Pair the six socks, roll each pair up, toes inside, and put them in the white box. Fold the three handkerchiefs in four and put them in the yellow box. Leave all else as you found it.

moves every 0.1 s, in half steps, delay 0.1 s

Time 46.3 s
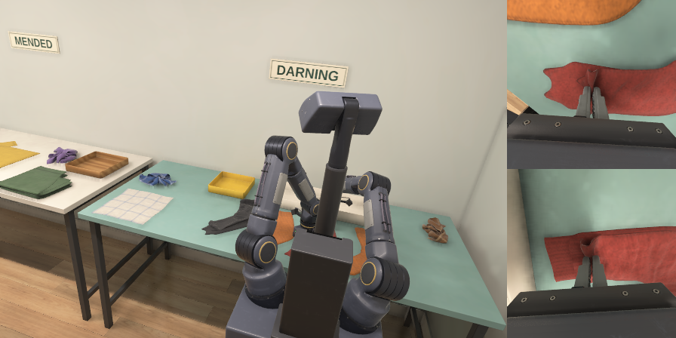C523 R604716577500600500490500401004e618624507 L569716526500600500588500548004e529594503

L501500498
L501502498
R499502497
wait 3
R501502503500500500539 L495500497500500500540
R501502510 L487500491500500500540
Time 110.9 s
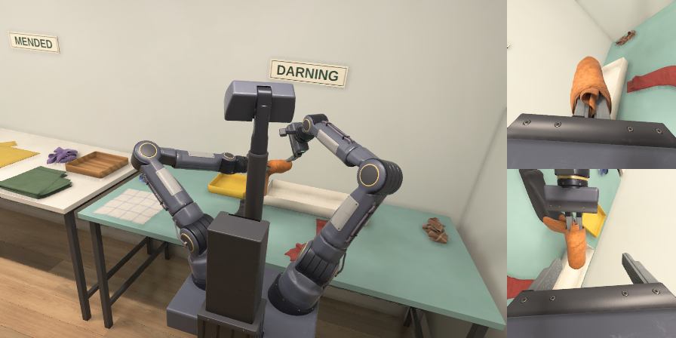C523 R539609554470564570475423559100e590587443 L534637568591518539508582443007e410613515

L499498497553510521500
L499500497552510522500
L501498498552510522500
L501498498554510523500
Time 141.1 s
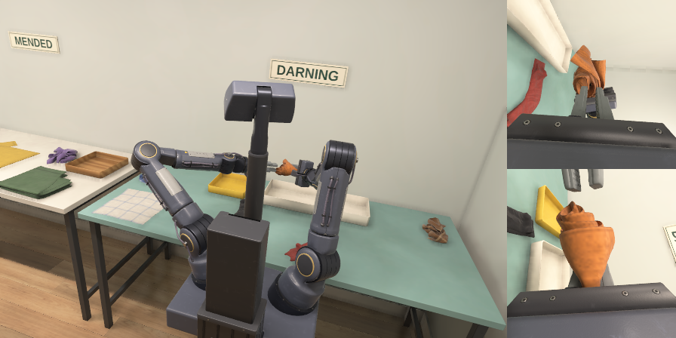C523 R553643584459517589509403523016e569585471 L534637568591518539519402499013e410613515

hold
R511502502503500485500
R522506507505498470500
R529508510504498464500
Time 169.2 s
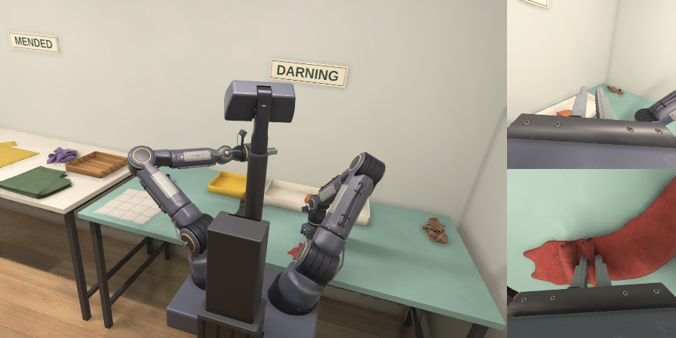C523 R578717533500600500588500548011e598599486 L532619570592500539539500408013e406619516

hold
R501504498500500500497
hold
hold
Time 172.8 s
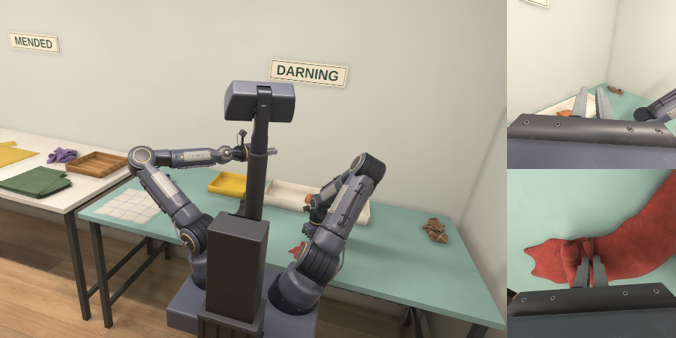C523 R580717534500600500588500548006e599600486 L532619570592500539539500408013e406619516

R505436503504492498500
R510438511505486496500
R517442521507484497500
R523444527507484497500
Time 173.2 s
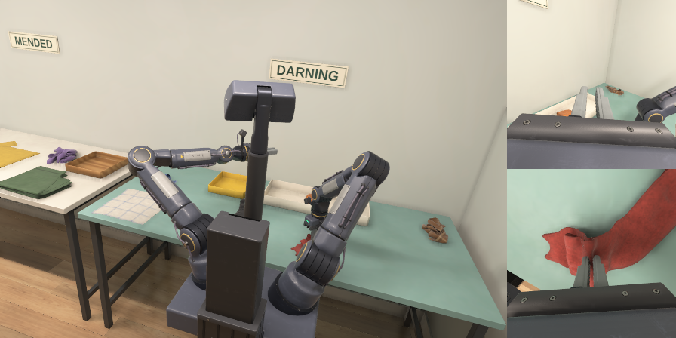C523 R581706535502600502585498552005e598595478 L532618570592500539539500408013e406619516

R525446528507486497500
R526446529505488496500
R525446528505488496500
R521444526505486496500
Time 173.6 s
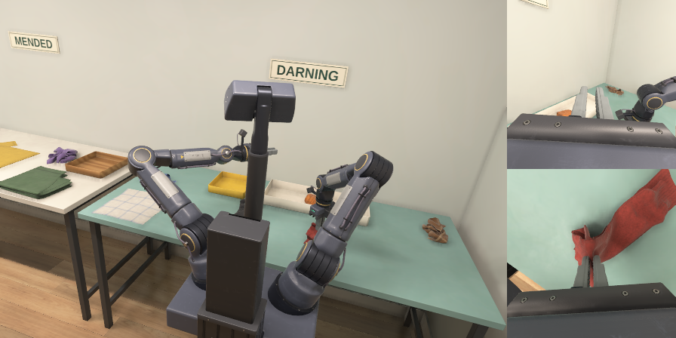C523 R586694541503600506579494560005e598594473 L532619570592500539539500408013e406619516

R517442525509482497500
R514442526512480496505
R510440528515478495500
R506438528515476495500
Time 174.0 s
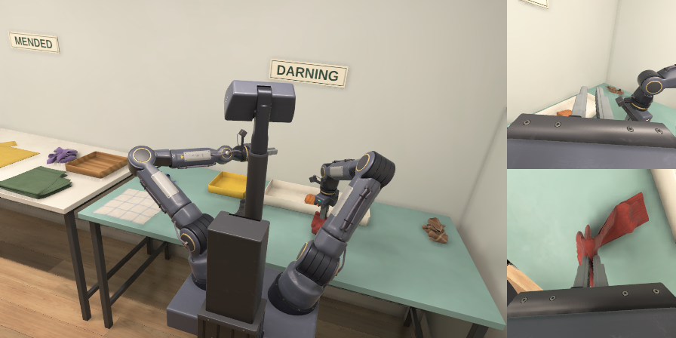C523 R590682547505599513571488569005e598592469 L532619570592500539539500408013e406619516

R501440527512478496500
R499440531512478496500
R496440531514478497500
R495440530514478497500
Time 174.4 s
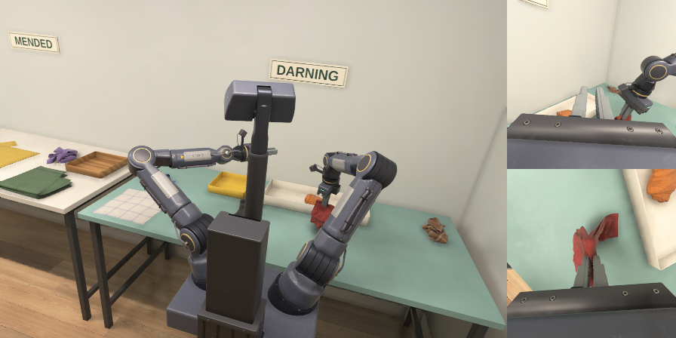C523 R590670554505597523559479578005e597591466 L532619570592500539539500408013e406619516

R493440529514478497500
R490440529514480497500
R489440528511480498500
R487438527511480498500
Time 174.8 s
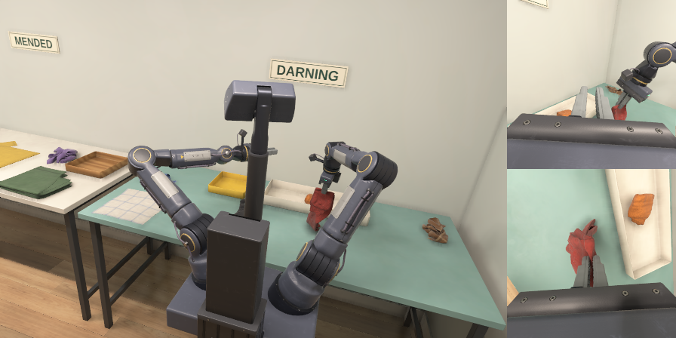C523 R589658560502595532546470584005e597591464 L532619570592500539539500408013e406619516

R485440526514480497500
R484440525514478497500
R483440522514478497500
R482440524514480497500
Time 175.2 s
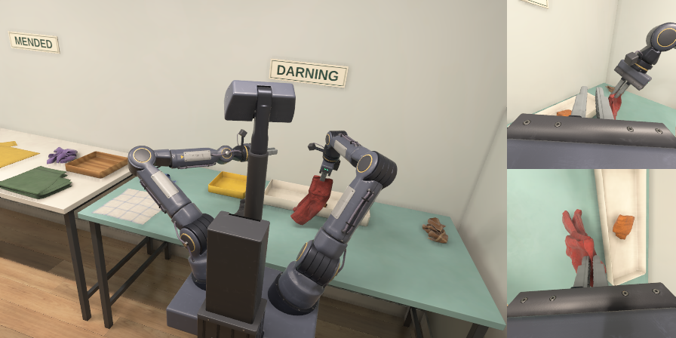C523 R586645566499591541532462587005e596590464 L532619570592500539539500408013e406619516

R479438525515480495500
R477440523515480495500
R475440524515480495500
R475442524514480497500
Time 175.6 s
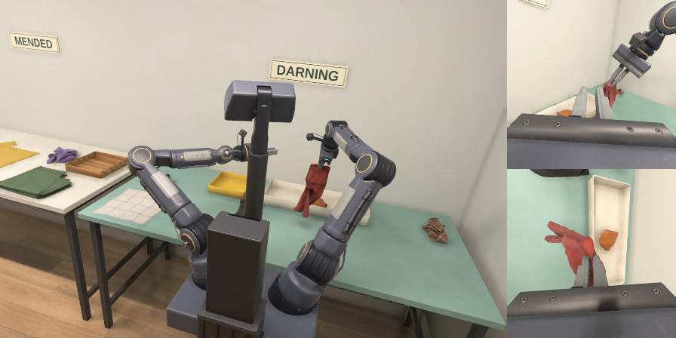C523 R582633572494587549518453586005e596591466 L532619570592500539539500408013e406619516

R474444526514482497500
R474444526514482497500
R469444525512482496500
R469444525512482496500
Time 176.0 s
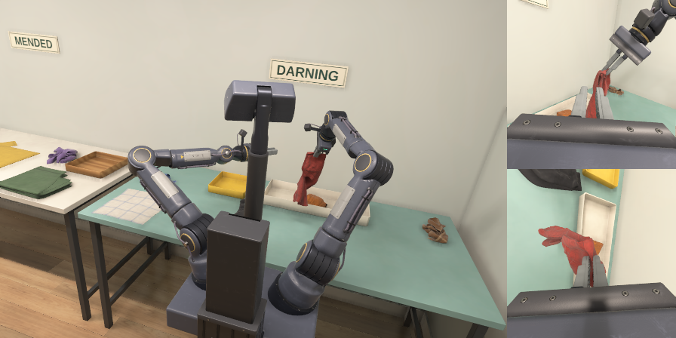C523 R576621577489582556506444583005e596591469 L532619570592500539539500408013e406619516

R469448525514484497500
R466444526514482497500
R465444525514482497500
R466448526512484496500
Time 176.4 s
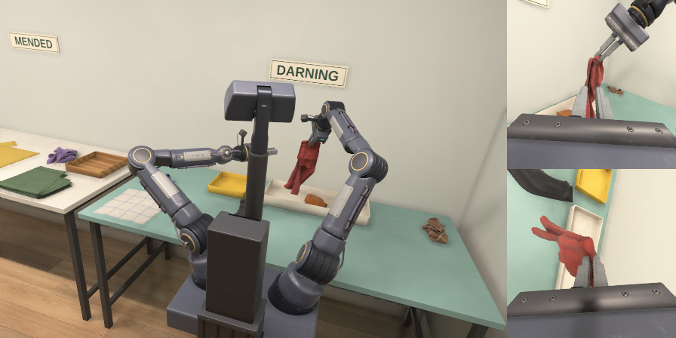C523 R569610583484577561494437578005e594592475 L532619570592500539539500408013e406619516

R465448525512484496500
R463448524511484498500
R463448524513484499500
R462448525514484497500
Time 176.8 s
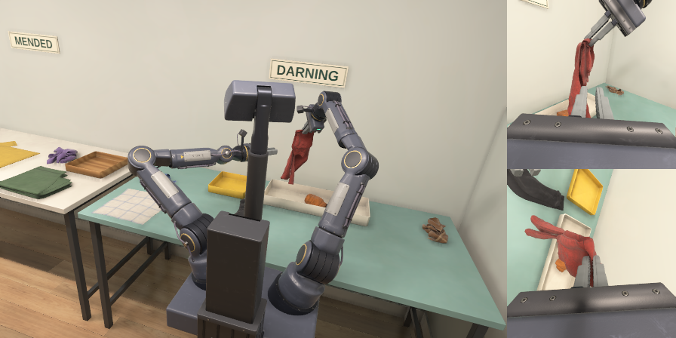C523 R562599589478573565484432571005e590594483 L532619570592500539539500408013e406618516

R462448525514484497500
R464452522511484498500
R478470512
hold
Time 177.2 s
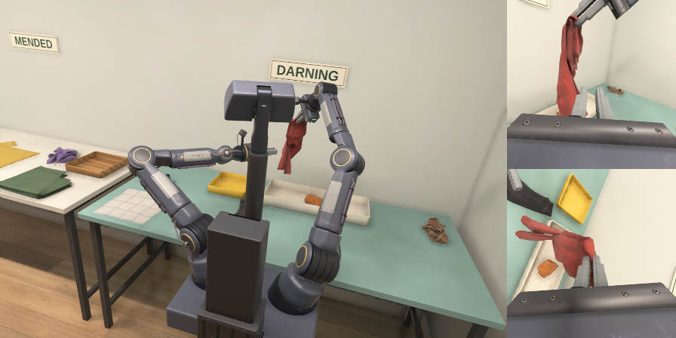C523 R554589594471568568474426563005e582597493 L532619570592500539539500408013e406618516

hold
hold
hold
hold
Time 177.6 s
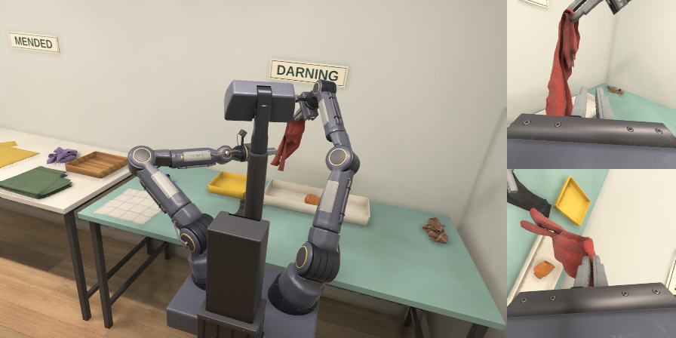C523 R553588595471567568474426562005e581597494 L532619570592500539539500408013e406619516

hold
R501498496
hold
hold
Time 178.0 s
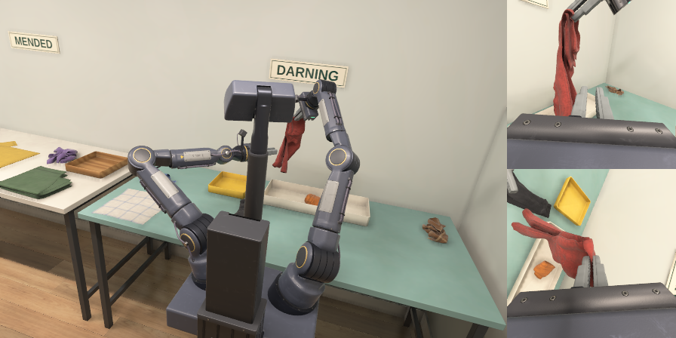C523 R553588595471567568474426562005e581597494 L532619570592500539539500408013e406619516

hold
hold
hold
hold
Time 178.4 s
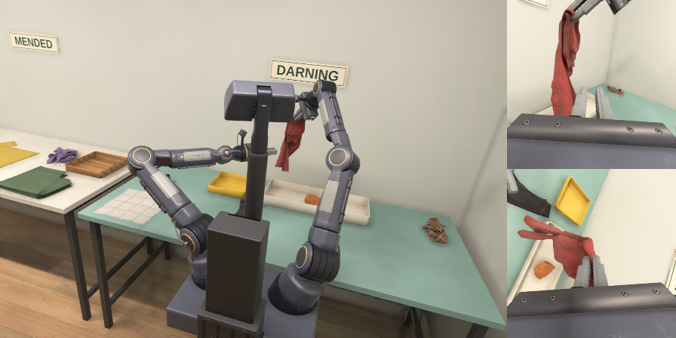C523 R553588595471567568474426562005e581597494 L532619570592500539539500408013e406619516

hold
hold
hold
hold
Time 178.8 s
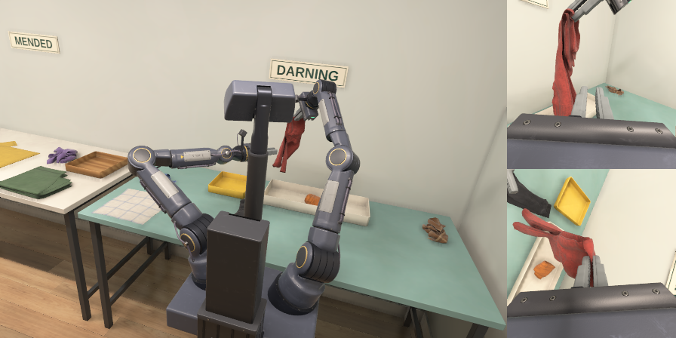C523 R553588595471567568474426562005e581597494 L532619570592500539539500408013e406619516

hold
hold
hold
hold
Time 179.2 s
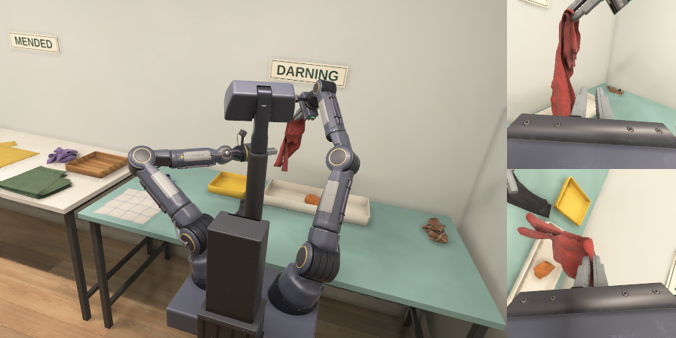C523 R553588595471567568474426562005e581597494 L532619570592500539539500408013e406619516

hold
hold
hold
hold
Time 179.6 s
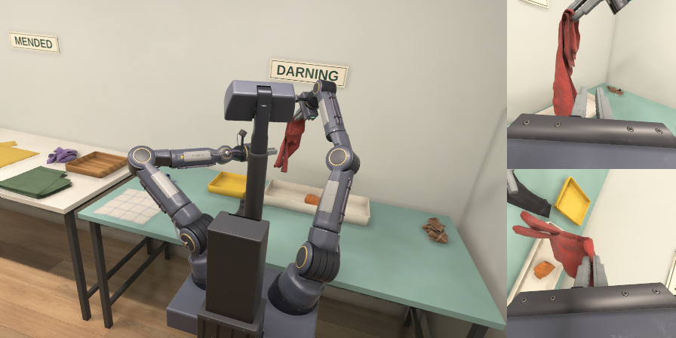C523 R553588595471567568474426562005e581597494 L532619570592500539539500408013e406619516

hold
hold
hold
hold
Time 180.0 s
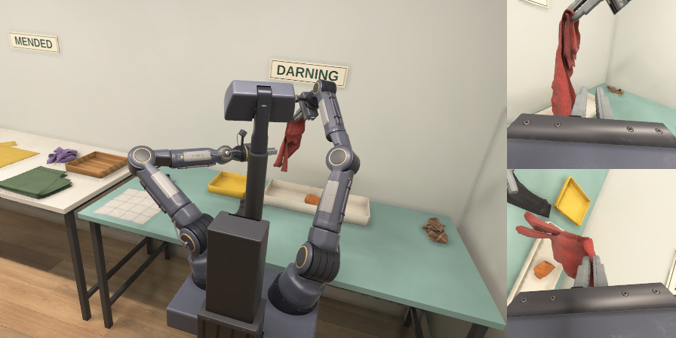C523 R553588595471567568474426562005e581597494 L532619570592500539539500408013e406619516

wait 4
R488496492 L501498498500500500540
R473492490 L501498498500500500540
R463490488 L499498497500500500540
R463490488 L499500497500500500540
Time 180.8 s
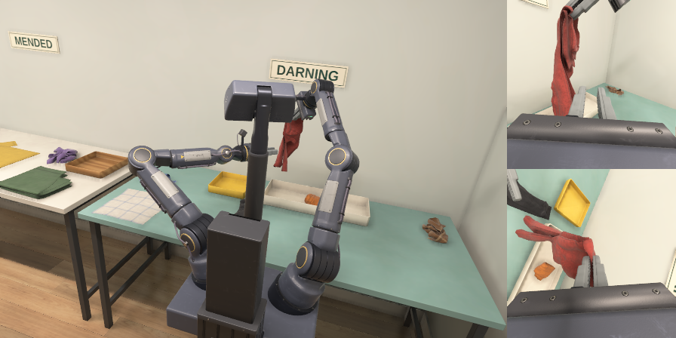C523 R549587594471567568474426562005e580597494 L532618570592500539539500408026e406619516

R465490487 L501500496500500500527
R467490485
R468492484
R466492483503500499500 L501498498
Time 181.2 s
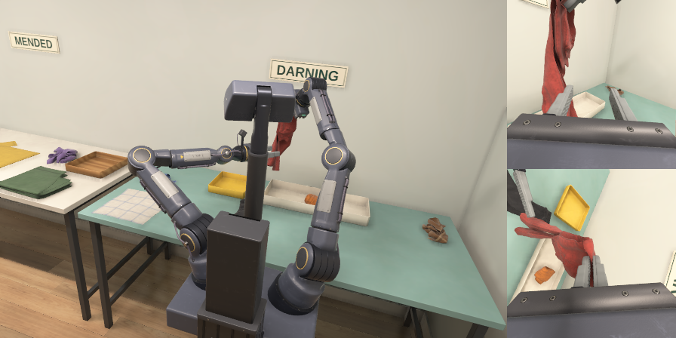C523 R542585592471567568474426562005e577595493 L532619570592500539539500408060e406619516

R467494481
R468496479
R470496480
R469496478
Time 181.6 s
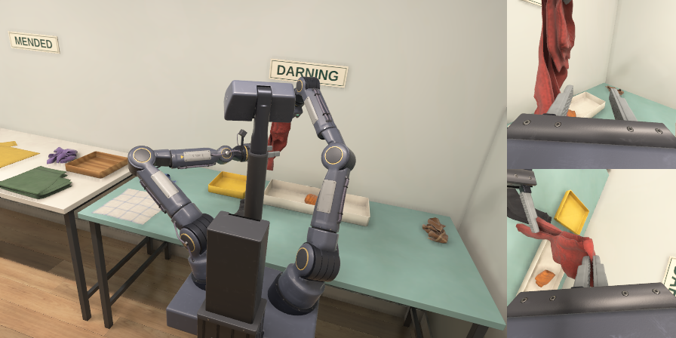C523 R535585588471567569473425561005e575593490 L532619570592500539539500408060e406619516

R469496478
R470498476
R471498474
R473496473e503496492
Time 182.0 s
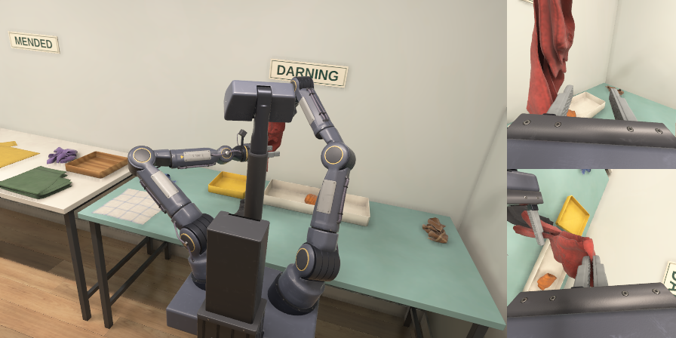C523 R529584584471567569473425561005e574592488 L532619570592500539539500408060e406619516

R479498467
R489500466
R501500462
R511502462
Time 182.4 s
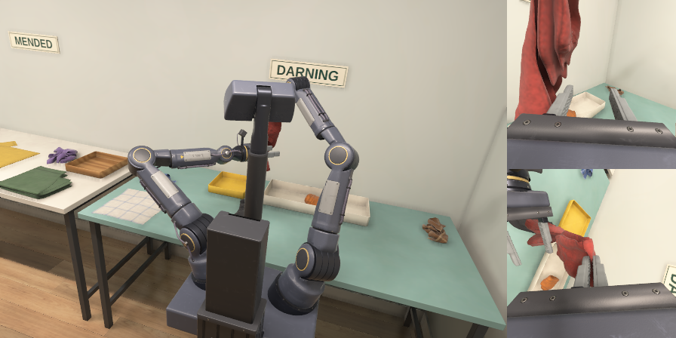C523 R525584578471566569474425561005e576590484 L532619570592500539539500408060e406619516

R520504463
R521502468
R515500481
hold
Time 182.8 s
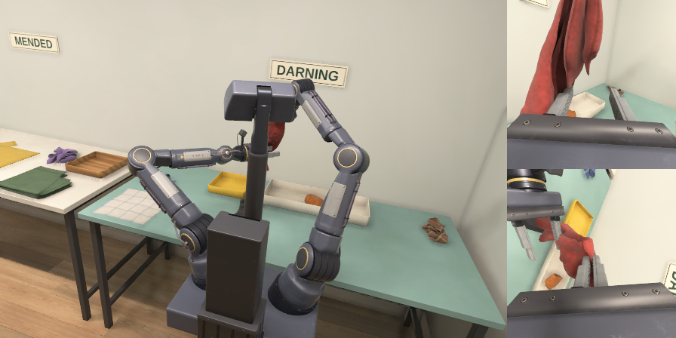C523 R528585572471566569474425561005e581588477 L532619570592500539539500408060e406619516

R502500497
hold
hold
hold
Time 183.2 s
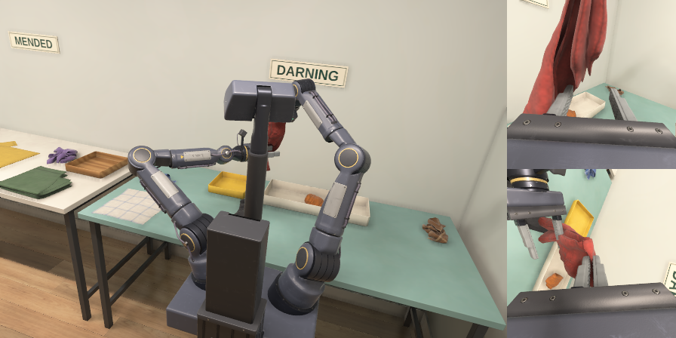C523 R528585571471566569473425561005e582588476 L532619570592500539539500408060e406619516

hold
hold
hold
hold
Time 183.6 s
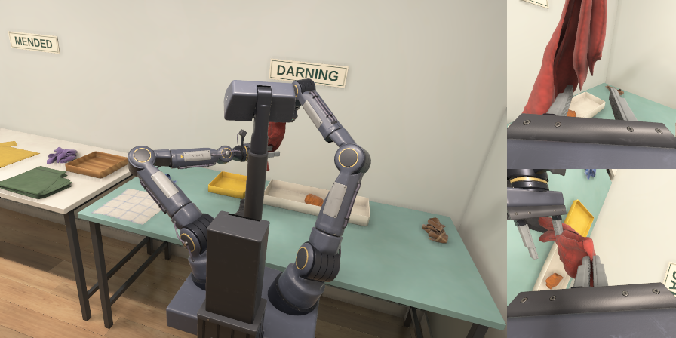C523 R528585571471566569473425561005e582588476 L532619570592500539539500408060e406619516

hold
hold
hold
hold
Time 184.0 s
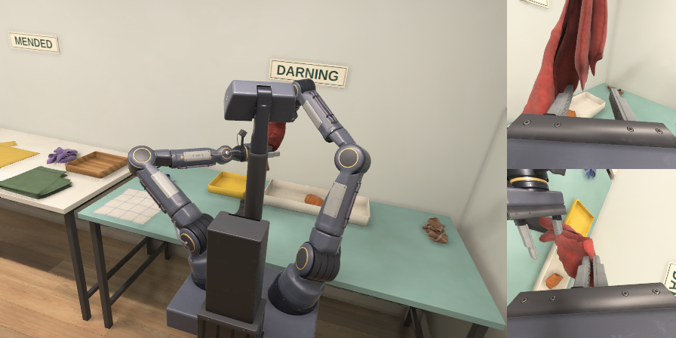C523 R528585571471566569473425561005e582588476 L532619570592500539539500408060e406619516

hold
R501510498
R500520500
R499524502499500502500
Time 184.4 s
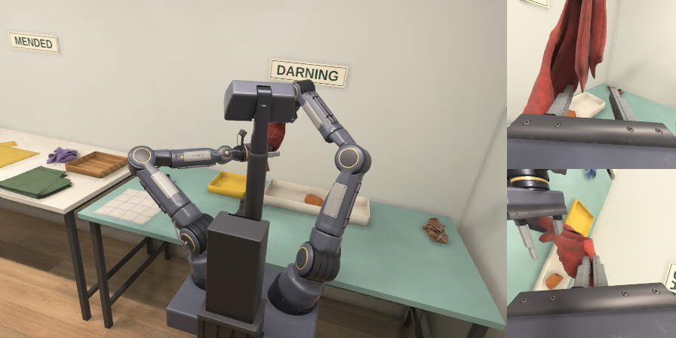C523 R528587572471567569473425561005e582588476 L532619570592500539539500408060e406619516

R497526501
R500526500
R501524498
R501524498
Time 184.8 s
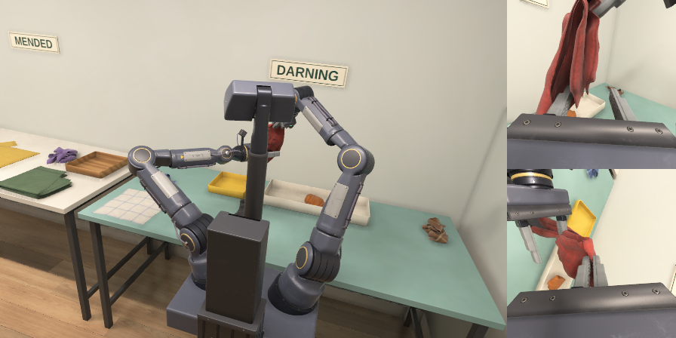C523 R528592572471567568474426562005e584588474 L532619570592500539539500408060e406619516

R500524500498500499500
R500526500
R498524499
R499516497
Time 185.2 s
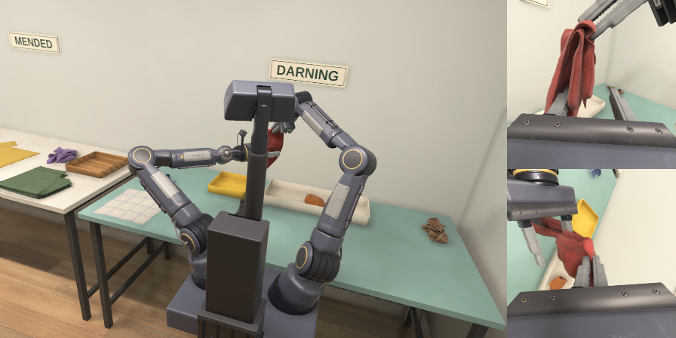C523 R528598573471568568474426562005e585588473 L532619570592500539539500408060e406619516

hold
R502498497
hold
hold
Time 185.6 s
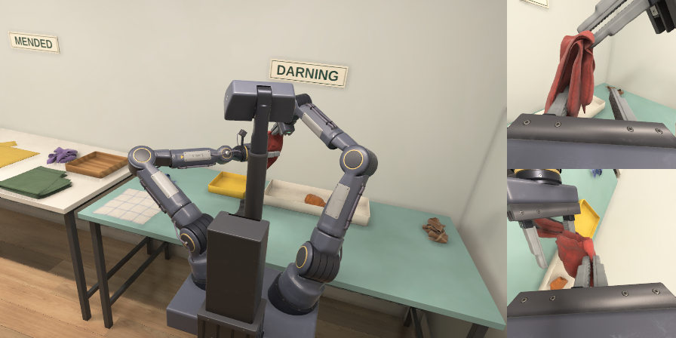C523 R528599573471568568474426562005e586588473 L532619570592500539539500408060e406619516

hold
hold
hold
hold
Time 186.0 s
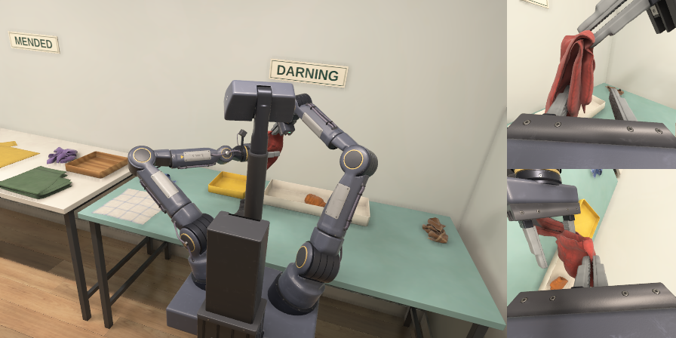C523 R528599573471568568474426562005e586588473 L532619570592500539539500408060e406619516

hold
hold
hold
hold
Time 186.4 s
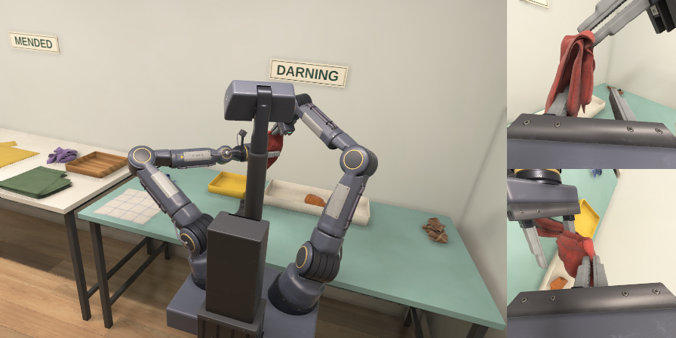C523 R528599573471568568474426562005e586588473 L532619570592500539539500408060e406619516

hold
hold
hold
hold
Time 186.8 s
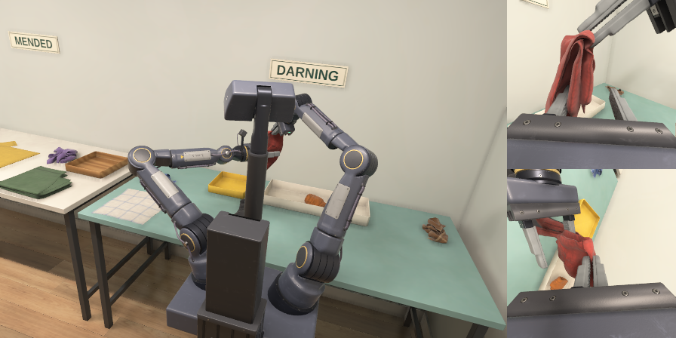C523 R528599573471568568474426562005e586588473 L532619570592500539539500408060e406619516

hold
hold
hold
L499498497500500500460
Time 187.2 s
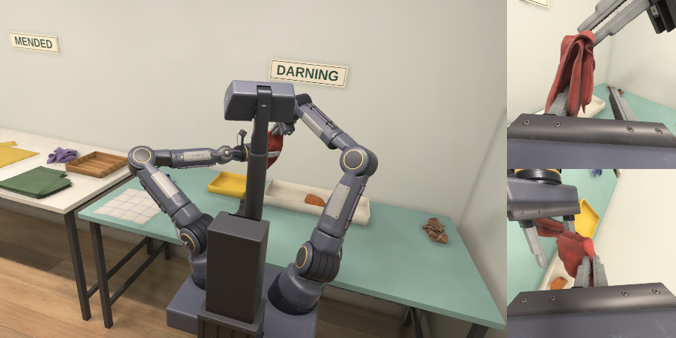C523 R528599573471568568474426562005e586588473 L532619570592500539539500408060e406619516

L499498497500500500460
L502498497500500500460
L502498497500500500460
L502498497502500501471
L499498497
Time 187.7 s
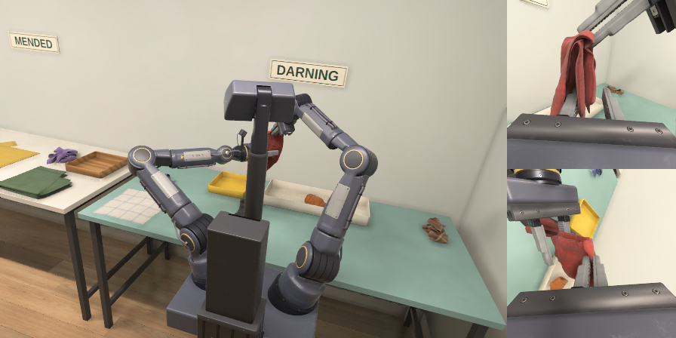C523 R528599573471568568474426562005e586588473 L532619570592500539539500408028e406618516

L499498497500500500500
hold
hold
hold
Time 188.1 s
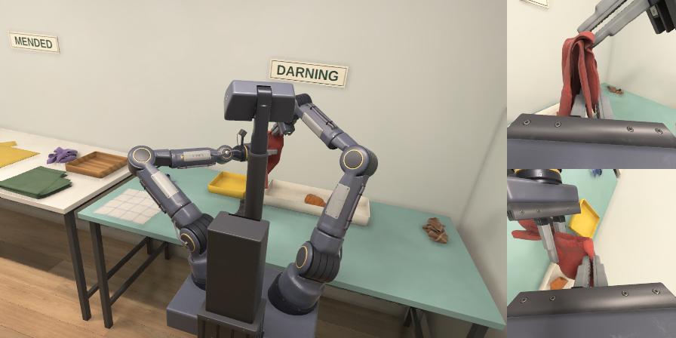C523 R528599573471568568474426562005e586588473 L532618570592500539539500408014e406618516

hold
hold
hold
hold
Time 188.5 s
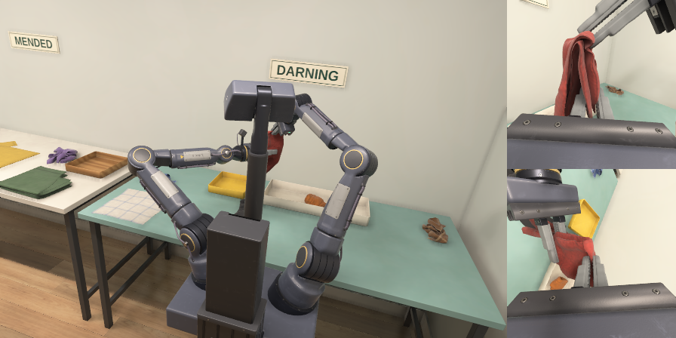C523 R528599573471568568474426562005e586588473 L532618570592500539539500408014e406618516

L502500497500500500495
hold
hold
L499498497500500500497
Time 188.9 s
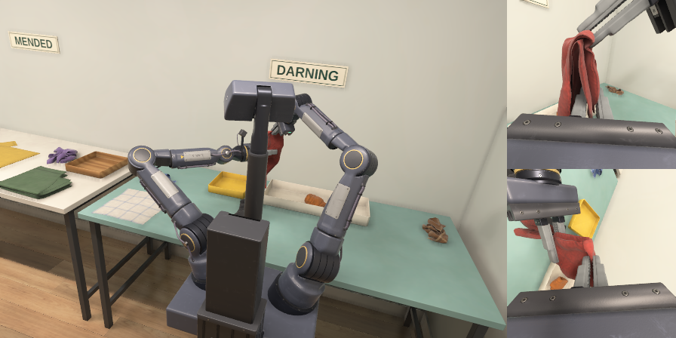C523 R528599573471568568474426562005e586588473 L532619570592500539539500408008e406618516

hold
hold
hold
L501498498502500501497
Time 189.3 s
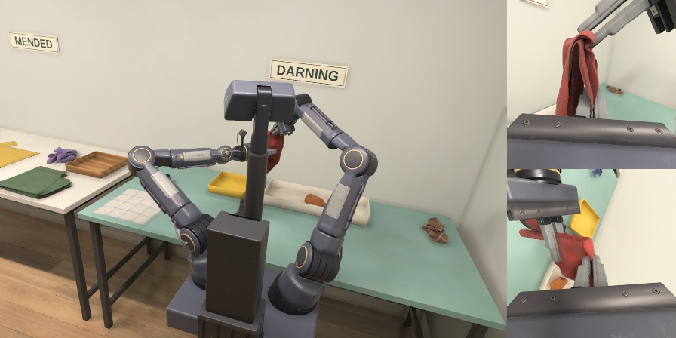C523 R528599573471568568474426562005e586588473 L532619570592500539539500408004e406618516

hold
L502498497500500500500
L502498497500500500504
hold
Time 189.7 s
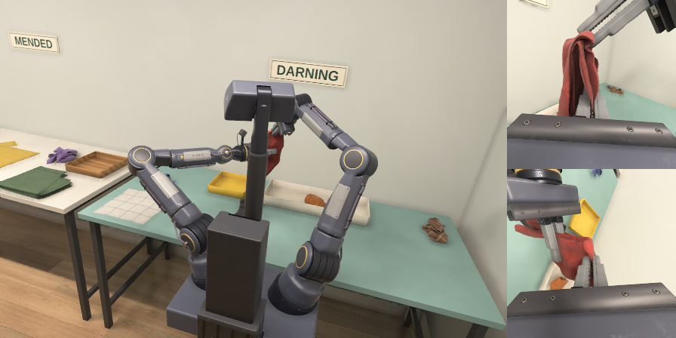C523 R528599573471568568474426562005e586588473 L532619570592500539539500408004e406618516

hold
hold
hold
hold
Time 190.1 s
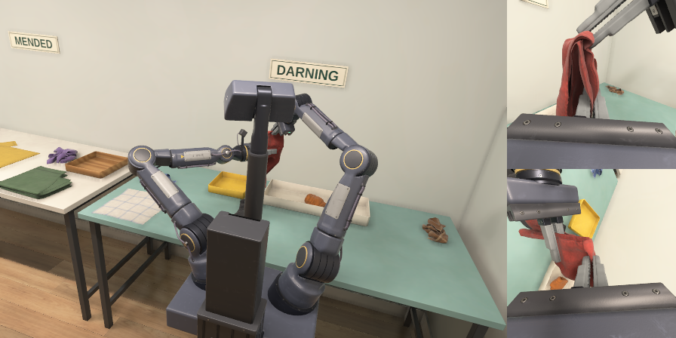C523 R528599573471568568474426562005e586588473 L532618570592500539539500408004e406618516

hold
hold
hold
R496504507502500501500
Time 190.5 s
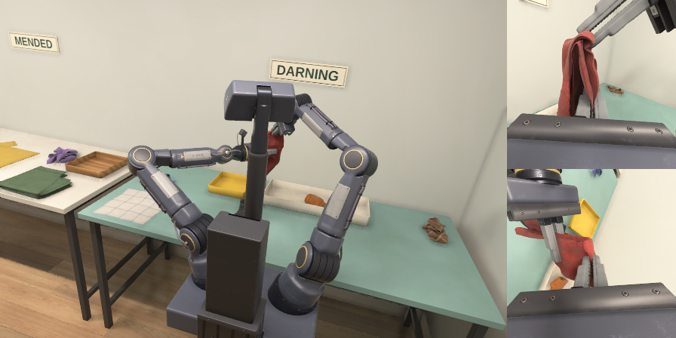C523 R528599573471568568474426562005e586588473 L532618570592500539539500408004e406618516

R490510515
R488514518 L499500497
R489514517503500499500
R490516515
